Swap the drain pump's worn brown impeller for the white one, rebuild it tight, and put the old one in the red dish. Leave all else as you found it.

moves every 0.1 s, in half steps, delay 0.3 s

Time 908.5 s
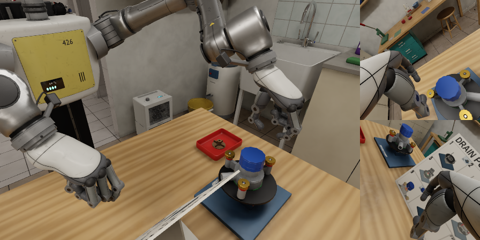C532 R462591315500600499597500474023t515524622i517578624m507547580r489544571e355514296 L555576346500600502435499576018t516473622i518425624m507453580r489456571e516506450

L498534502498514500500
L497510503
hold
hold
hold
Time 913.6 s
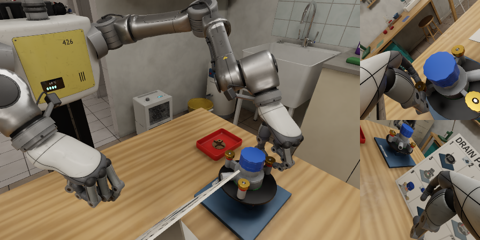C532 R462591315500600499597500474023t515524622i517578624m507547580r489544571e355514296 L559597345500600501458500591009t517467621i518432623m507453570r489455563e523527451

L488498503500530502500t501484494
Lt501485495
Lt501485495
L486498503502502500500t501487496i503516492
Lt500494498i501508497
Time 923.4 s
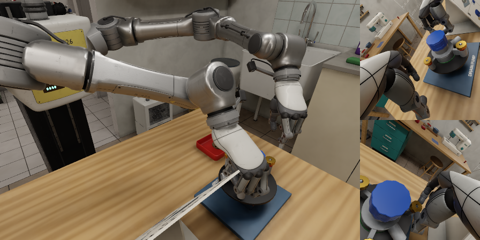C532 R536597325500600500552500415010t516531623i520566623m507548570r489546562e434528333 L569591364500600501500499600022t515476622i517423623m506453580r489456571e526534465

Rt500497499i500503499m500499502r500500502 L494496499
Ri499504499m500499505r500499505
Ri498505500m500500506r500499506
R496498501i498503501m500500506r500499506
R498498500500468500500m500500505e488500482
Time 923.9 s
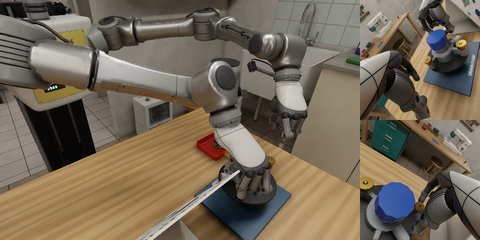C532 R537597326500600500552500415014t516529622i520570622m507547572r489545563e435528334 L570591365500600501500499600022t515476622i517423623m506453580r489456571e527534465

R498500500500426500500i499500501r500500503
R496498499500400500500
R496498499502394500500e458516448
R498496498502424498500t500503500i500497500
R498496500502466498500t501504501i501495500
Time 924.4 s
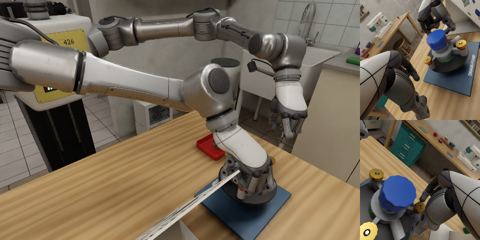C532 R537597326499600499577500437017t516527622i518574623m507547580r489544571e431527329 L570591365500600500500500600022t515476622i517423623m506453580r489456571e526533465

Ri501495500
R496498501502504500500t501504500i501495500
R496498499502532500500t500501500i500499500
R496498499500570500500t501508497i501492496m500500499r500500498
R496498501500596498500t501515495i502485493m500500496r500500497e549494557
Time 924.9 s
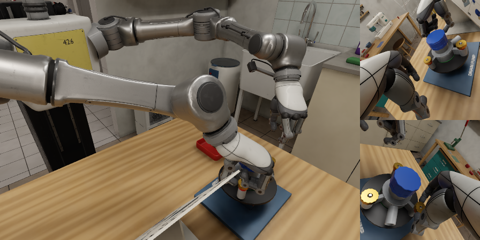C532 R538597326500600499597500475012t516531623i518570624m507547580r489544571e425528322 L570591365500600500500500600022t515476622i517423623m506453580r489456571e526533465

R497498503498604498500t502520493i504481490r500500497
R497496505498578498500t501519493i503483492m500500496r500500497
R498496502498536500500t502520493m500500497r500500497
Rt502519493m500500497r500500497
Rt502519494m500500497r500500497
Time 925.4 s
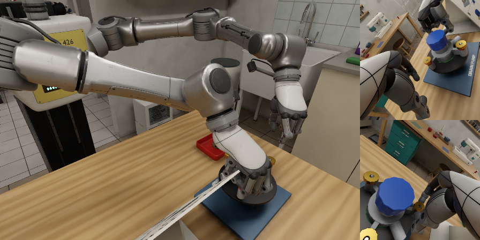C532 R537597326501600501559500419009t517533622i520568623m507547576r489544568e432527331 L569591365500600500500500600022t515476622i517423623m506453580r489456571e526534465

R496496501t502519493m500500497r500501497
Rt502520493m500500497r500501497
R496496501498488500500t501513496i502489495r500500499
R496496501500450500500t500503499i500497499m500500501r500499501
R496498501500414500500t500499500i500501500m500500502r500499502e455502442
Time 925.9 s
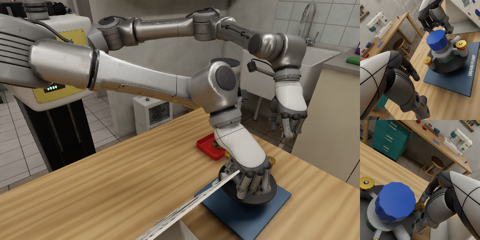C532 R537597326500600500553500415009t517532622i518568623m507547571r489544563e435527335 L569591365500600501500499600022t515476622i517423623m506453580r489456571e526534465

R496498499502396500500
R496498499502404500500t500504499i500496499m500500508r500500507
R496498499502444498500t501512497i502488496m500500505r500500504
Rt502519494i504481492m500501500r500501500
R496498501502500500500t502519494i504481491m500500497r500500497
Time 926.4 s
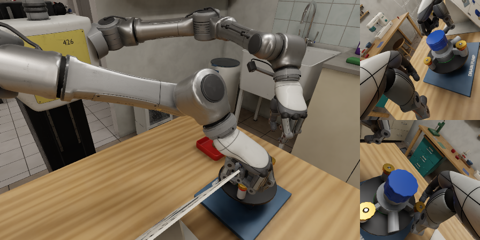C532 R537597326499600499592500461012t516531622i518570623m507547572r489544565e428527325 L569591364500600501500499600022t515476622i517423623m506453580r489456571e526534465

R496498501502516500500t501519494m500500497r500500497e511496512
R497498503500552500500t502518494m500500497r500500497
R497498503500584500500t502518494m500500497
R498498502500602500500t502518494m500500497r500501497
R498498500498594500500t502519493m500500497r500501497e557510576
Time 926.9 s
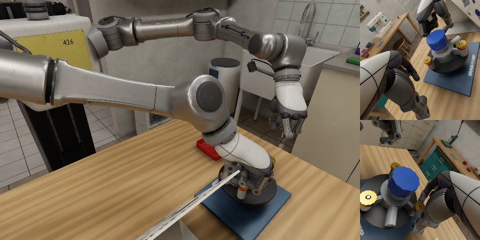C532 R537597326500600500594500467008t517533622i520568623m507547574r489544565e425528322 L569591365500600501500499600022t515476622i517423623m506453580r489456571e526534465

R497498503498558500500t502519493
Rt502519493m500501498r500501498
R491496496498504500500 L493496497500500500500
hold
Rt502512496i500488495
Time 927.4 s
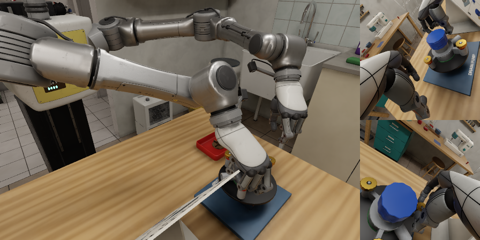C532 R538597327500600500553500415007t517534622i521567623m507547569r489545561e435527335 L570591365500600500500500600022t515476622i517423623m506453580r489456571e526534465

Rt500503499i499497499
Rt500499500i500501500
hold
Rt500499500
Ri500500499
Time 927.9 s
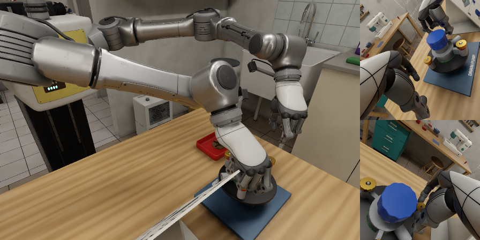C532 R538597327500600500552500415010t517533622i521568623m507548568r489546560e435527335 L570591365500600500500500600022t515476622i517423623m506453580r489456571e526534465

Rt500497499i500502499
Ri500503499
Rt500497500
Rt500499501i499502501m500499504r500499504
R498498500500488500500i498501501m500500506r500499506
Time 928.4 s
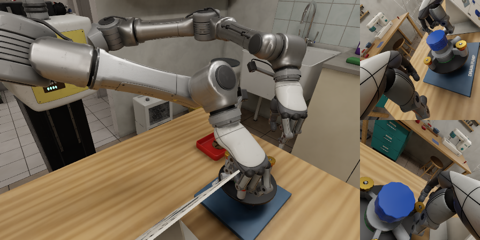C532 R537597326500600500552500415014t516529622i521571623m507548568r489546560e435527335 L569591364500600500500500600022t515476622i517423623m506453580r489456571e526534465

R498498498500448500500i497501501m500500506r500499507
R496498499500412500500m500500507r500499506e454504438
R493498497502394500500m500499506r500499505
R496498499502404500500t500503500i499498500r500499504
R498496498502444498500t501505500i500495500
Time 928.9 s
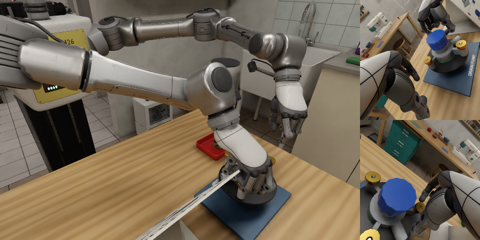C532 R538597326499600499571500430017t516528622i519574624m507548574r489544567e433527332 L570591365500600500500500600022t515476622i517423623m506453580r489456571e526534465

R498496500502482498500t501505500
R496496501502500498500t501505500i501495500e507498505
R496498501502516500500t500502499i500498499e506496511
R496498501500552500500t501509497i502491496m500500498r500500498
R496500501500584500500t502517494i503484492m500500496r500500497
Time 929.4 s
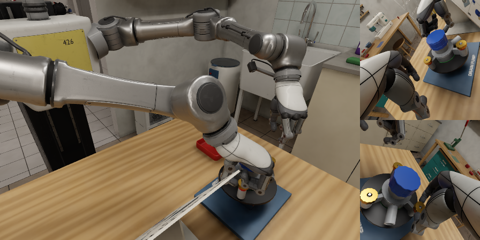C532 R538597326500600499597500475011t516531623i518570624m507547580r489543572e425529322 L570591365500600500500500600022t515476622i517423623m506453580r489456571e526534465

R498496502500602498500t502520493i504482491r500500497
R498496502498594498500t502519493i503483492m500500497r500500497e559508575
R497496503498558500500t502520493m500500497r500500497
Rt502520493i500484493m500500497r500500497
R493496495498504500500t502518494m500500497r500500497
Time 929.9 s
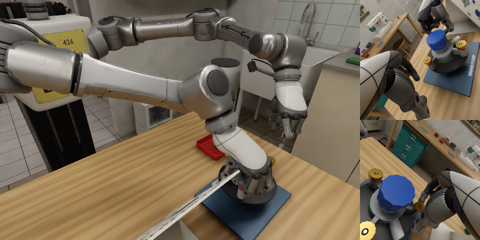C532 R537597326500600501566500425009t517532622i521568623m507547576r489543569e431527329 L569591365500600500500500600022t515476622i517423623m506453580r489456571e526534465

Rt502519493i502483492m500500497r500501497
Rt501513496i502489495m500500498r500500499
Rt500503499i501497499m500500501r500500501
Rt500499500i499500500m500500502r500499502
Ri500501500
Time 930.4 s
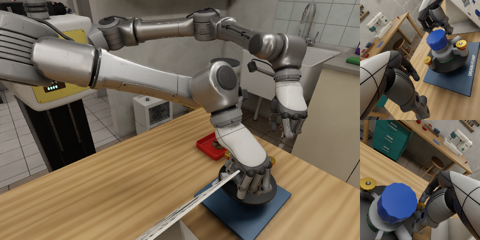C532 R538597327500600500553500415008t517533622i519568623m507547571r489544564e436527335 L570591365500600500500500600022t515476622i517423623m506453580r489456571e526534465

Rr500500501
Rt500500499i500501500
Rt500497499i500503499
Rt499495500i499506500m500500503r500500502
Rt499495500m500500505r500500504
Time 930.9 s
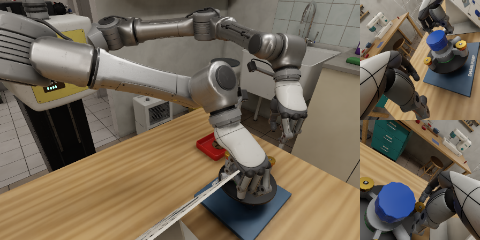C532 R537597326500600500552500415012t516531622i519570623m507547573r489543566e435527335 L569591364500600500500500600022t515476622i517423623m506453580r489456571e526534465

Ri499503501m500500506r500500504
Rt500499500r500500503
Ri499500500
Rm499500501r500500501
hold
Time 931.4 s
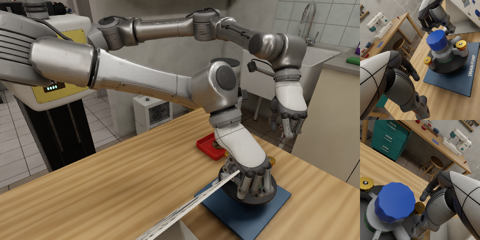C532 R537597326500600500552500415020t516525622i518576624m507547578r489543570e435527335 L569591364500600500500500600022t515476622i517423623m506453580r489456571e526534465

R496490501
R496468501500498500500
R494446501500496500500
R490434502500494500500
R480434502500488500500t500497500i500503500
R455446508500482500500t499494500i499506500e460454466
R426460516500476500500t498491503i499509503e435448444
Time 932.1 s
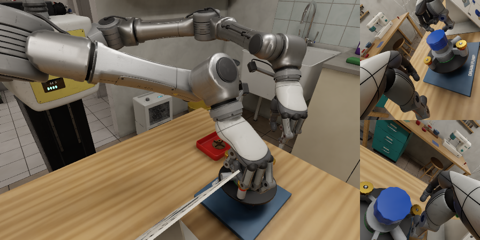C532 R537592326500600500553500415020t516525622i517576623m506547580r489543571e434524335 L570591365500600500500500600022t515476622i517423623m506453580r489456571e526534465

R398476522502470500500t498491506i499510506e415452430
R380486524502468502500
R371490517503468503500
R371490507503466503500t500499501
R370492495502462502500
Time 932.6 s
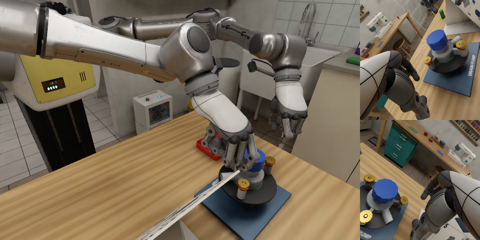C532 R524579329501600499568498426033t514517625i516585627m506547580r489543571e420510323 L569591365500600500500500600022t515476622i517423623m506453580r489456571e526534465

R372494485502460502500t500499500e369492442
R372494474503460503500
R382492472503462503500
R402494474501470504500
R430496480500478502500
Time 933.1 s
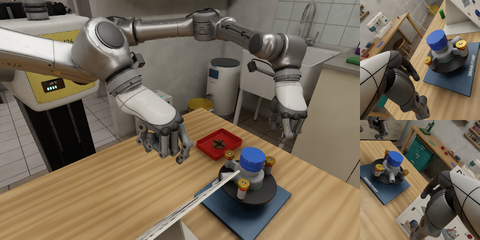C532 R491577330502600499588498452038t513514628i516589629m506547580r489543571e388505305 L569591365500600500500500600022t515476622i517423623m506453580r489456571e526534465

R463498491
R487500499502496502500
hold
hold
hold
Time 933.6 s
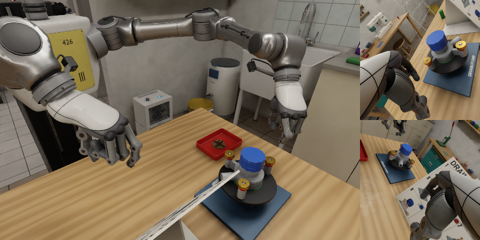C532 R470576324501600499596499474038t513513628i516589629m506547580r489543571e363506299 L569591364500600500500500600022t515476622i517423623m506453580r489456571e526534465

hold
R498498502
R500498502
hold
hold
hold
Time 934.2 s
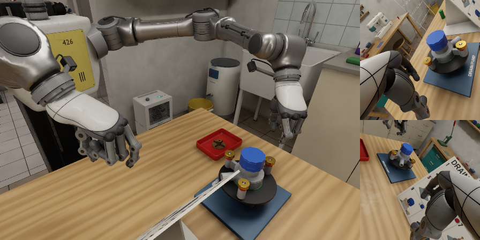C532 R470576324500600500597500474038t513513628i516589629m506547580r489543571e363506299 L569591364500600500500500600022t515476622i517423623m506453580r489456571e526534465

L496486519500496500500t500503500i500497500
L495472542500492500500t499506501i499494501
L494456567500488500500t498509505i499491505
L492446579500486500500t498508506i499492506
L494442585500484500500i500495504e491460580
L493444581500486500500e487462574
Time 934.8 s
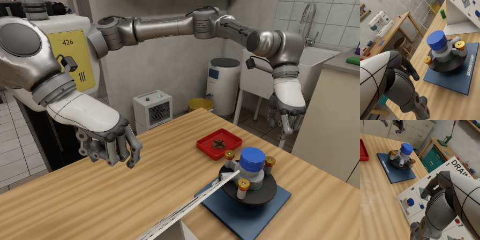C532 R470576324500600500597500474038t513513628i516589629m506547580r489543571e363506299 L569589368500600501497499600026t515479622i517420624m506453580r489456571e527532470

R498500500 L494454567500488502500t500501500
L496464548500492502500t500501500
L497482525
L496492509
hold
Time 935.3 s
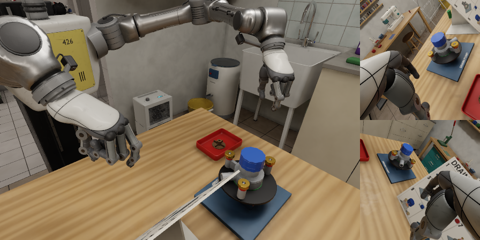C532 R470576325500600500597500474038t513513628i516589629m506547580r489543571e363505299 L568575388501600500485500599038t513486628i516412629m506453580r489456571e524522491

L498498500500498500500
hold
hold
hold
hold
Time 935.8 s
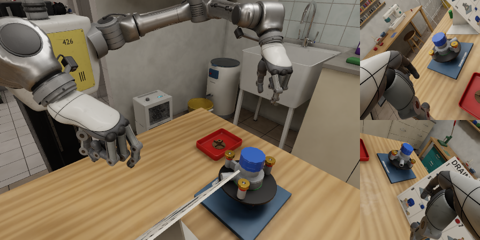C532 R470576324500600500597500474038t513513628i516589629m506547580r489543571e363506299 L567573391500600500483500598039t513487628i516412629m506453580r489456571e523521494

L498498500
hold
hold
hold
L498498500
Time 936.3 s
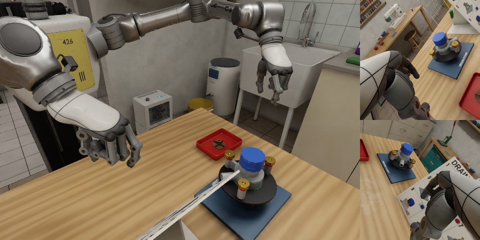C532 R470576324500600500597500474038t513513628i516589629m506547580r489543571e363506299 L568573392500600500482500598039t513487628i516412629m506453580r489456571e523521494

hold
hold
hold
hold
hold
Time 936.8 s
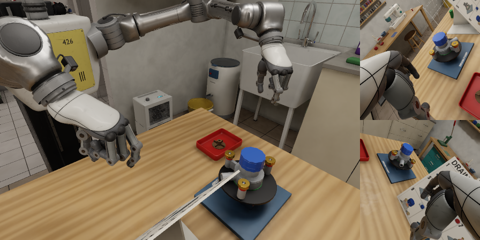C532 R470576324500600500597500474038t513513628i516589629m506547580r489543571e363506299 L568573392500600500482500598039t513487628i516412629m506453580r489456571e523521494

done
